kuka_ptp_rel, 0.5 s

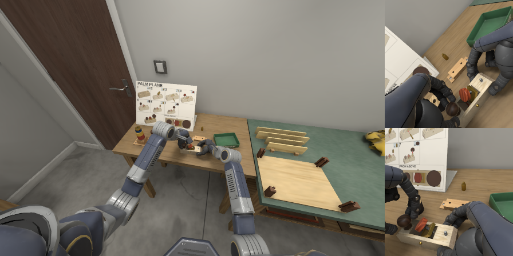R joints -31 21 23 81 21 -54 20, 570 22 23, 6 67 -74, 100 -8 1, 32, tips 15 23 124, 25 70 125, 6 70 125, -10 43 56, -22 42 51. L joints 17 34 -34 87 20 -78 1, 572 108 61, 0 0 -100, -94 35 -1, 25, tips 15 -27 124, 24 -67 125, 6 -67 125, -10 -41 57, -22 -41 52. Torso joints 620. Base. Head 6 43. Camera 115 9 626, 73 8 -68, 11 -99 0

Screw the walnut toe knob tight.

R: PTP_REL {A1 0.01, A2 0.09, A3 -0.01, A4 0.11, A5 -0.09, A6 -0.18, A7 0.10}
R: GRIP(16.9)
L: PTP_REL {A1 -19.09, A2 6.00, A3 3.09, A4 -10.23, A5 -32.68, A6 -21.92, A7 62.07}
L: GRIP(26.7)
L: SET_index({index_x 0.0, index_y 1.4, index_z -0.6})
L: SET_middle({middle_x 0.0, middle_y 1.0, middle_z 0.0})
L: SET_ring({ring_x 0.1, ring_y 0.9, ring_z 5.3})
L: SET_little({little_x 0.2, little_y 0.8, little_z 5.4})
SET_torso({t1 -1.1})
